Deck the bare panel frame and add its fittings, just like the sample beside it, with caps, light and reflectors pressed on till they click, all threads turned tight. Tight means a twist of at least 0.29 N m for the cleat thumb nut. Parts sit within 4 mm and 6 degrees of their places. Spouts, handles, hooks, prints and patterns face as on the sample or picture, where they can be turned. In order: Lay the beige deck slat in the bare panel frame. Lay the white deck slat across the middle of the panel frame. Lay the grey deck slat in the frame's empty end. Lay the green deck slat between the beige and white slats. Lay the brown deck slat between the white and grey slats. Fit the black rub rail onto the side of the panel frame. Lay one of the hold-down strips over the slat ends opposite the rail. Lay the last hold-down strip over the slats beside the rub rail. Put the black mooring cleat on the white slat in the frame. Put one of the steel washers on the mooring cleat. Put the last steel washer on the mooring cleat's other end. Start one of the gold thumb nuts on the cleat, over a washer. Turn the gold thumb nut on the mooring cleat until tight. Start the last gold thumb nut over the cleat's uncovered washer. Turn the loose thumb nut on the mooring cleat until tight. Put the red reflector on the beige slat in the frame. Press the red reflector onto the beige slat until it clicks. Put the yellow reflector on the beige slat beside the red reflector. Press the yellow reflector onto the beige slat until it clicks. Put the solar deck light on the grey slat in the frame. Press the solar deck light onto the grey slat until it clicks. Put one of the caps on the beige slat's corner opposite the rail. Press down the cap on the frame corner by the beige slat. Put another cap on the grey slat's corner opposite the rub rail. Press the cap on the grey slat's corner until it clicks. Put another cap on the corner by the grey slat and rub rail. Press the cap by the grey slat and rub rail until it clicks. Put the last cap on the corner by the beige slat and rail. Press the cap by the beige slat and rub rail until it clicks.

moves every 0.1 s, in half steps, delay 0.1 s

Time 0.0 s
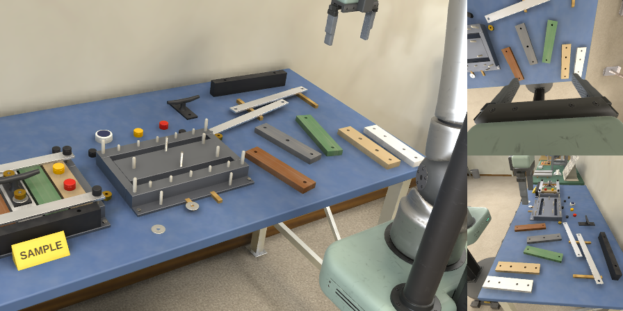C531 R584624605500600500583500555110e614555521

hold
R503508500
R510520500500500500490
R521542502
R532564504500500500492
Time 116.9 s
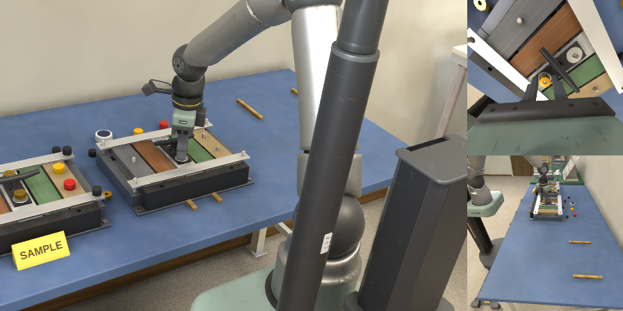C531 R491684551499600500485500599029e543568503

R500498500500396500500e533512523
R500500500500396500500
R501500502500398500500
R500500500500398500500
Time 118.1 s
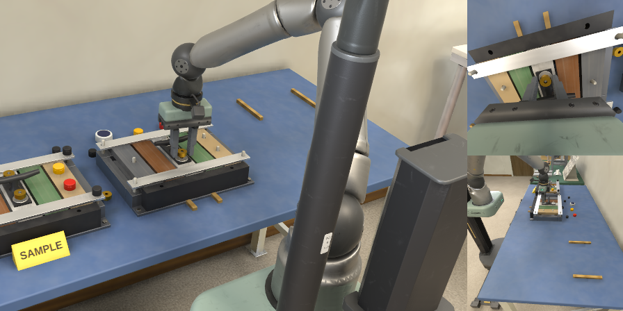C531 R491684551500600499409500458029e558577515

hold
hold
hold
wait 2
R502500499500544500500
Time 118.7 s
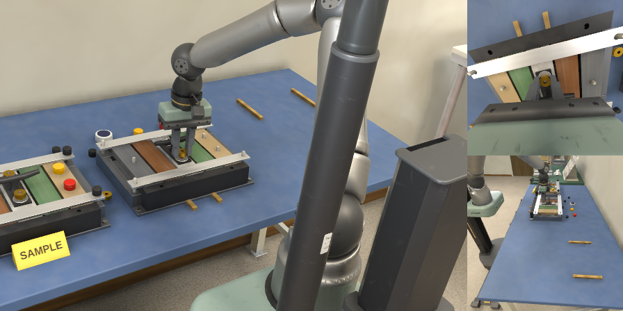C531 R490684551500600499409500458021e558577515

R502500499500588500500
R502500499500604500500
R502500499500606500500
R500500500500606500500
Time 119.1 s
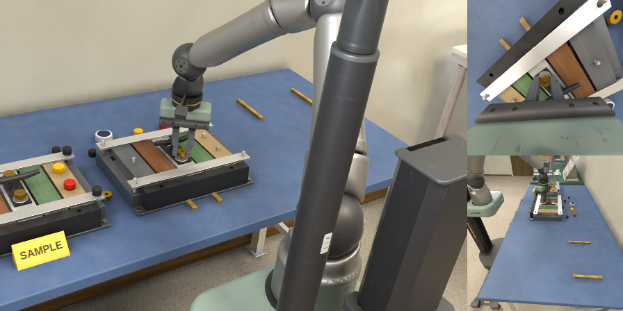C531 R491684551499600499402499519021e552572510

R500500500500606500500
R500500500500604500500
R500500500500604500500
R500500500500604500500
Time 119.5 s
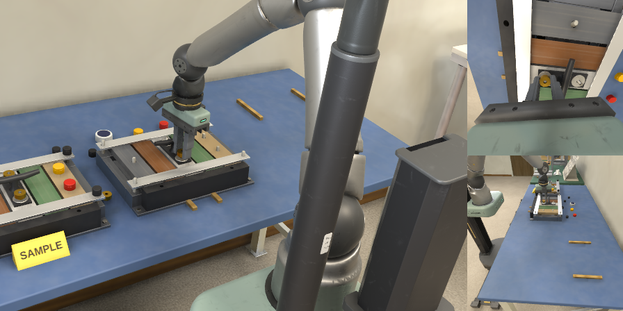C531 R491684551499600500445500583020e545569505

R500500500500604500500
R498500501500604500500
R498500501500604500500
R498500501500602500500e478494486
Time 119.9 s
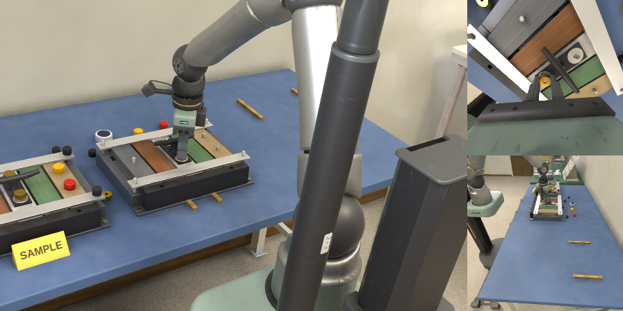C531 R491684551500600500521500598020e539567501

R500500503500602500500
R500500503500604500500
R500500503500604500500
R500500503500604500500
